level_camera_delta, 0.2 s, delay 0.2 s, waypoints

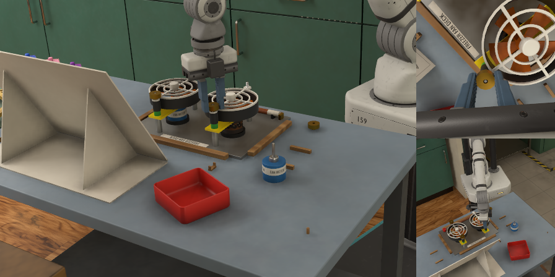R -30 590 1361, 1 100 -1, 93 0 37, 25. Base. Camera 699, -3 44 90, 100 7 0

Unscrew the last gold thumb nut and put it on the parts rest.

R500500501500395502475 B501500500
